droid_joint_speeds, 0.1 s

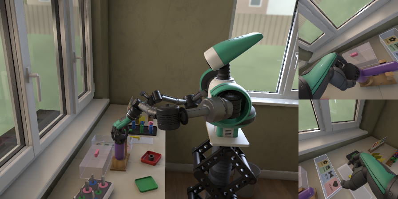R joints 31 39 -36 117 9 -87 102, 539 -183 953, 39 32 -86, 64 -77 1, 36, tips 15 11 124, 15 82 125, 6 43 74, -10 40 66, -21 39 59. L joints 89 32 -98 95 47 -79 92, 561 95 940, -1 1 -100, -94 -35 0, 33, tips 16 -14 125, 13 -79 125, 6 -45 63, -10 -43 56, -22 -42 51. Torso joints 301. Base. Camera 274 1236 1563, 11 -94 -32, -99 -13 4

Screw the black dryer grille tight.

[0.00, 0.00, 0.00, -0.01, 0.00, 0.00, 0.00, 0.62, 0.000, 0.000, 0.000, 0.000, 0.000, 0.000, 0.000, 0.000, 0.000, 0.000, 0.000, 0.000, 0.000, 0.000, 0.000, 0.02, 0.49, 0.00, 0.01, 0.62, 1.45, -2.30, 0.81, 0.000, 0.000, 0.000, 0.000, 0.000, 0.000, 0.000, 0.000, 0.000, 0.000, 0.000, 0.000, 0.000, 0.000, 0.000, -0.001, 0.000, 0.000, 0.00]
